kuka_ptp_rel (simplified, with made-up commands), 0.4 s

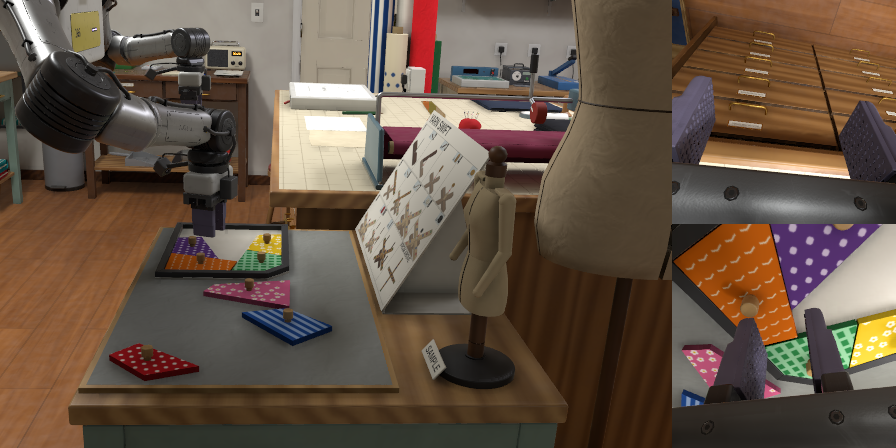R joints 46 59 -81 124 55 -79 86, 349 -259 82, 0 0 -100, 33 94 0, 31. L joints -30 60 14 144 60 -100 40, 243 378 180, 0 0 -100, 0 100 0, 94. Torso joints 425. Base. Camera 474 -1484 482, 8 95 -30, 100 -7 4

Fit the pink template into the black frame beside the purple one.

R: PTP_REL {A1 3.44, A2 5.42, A3 0.37, A4 -9.83, A5 7.69, A6 5.95, A7 -32.95}
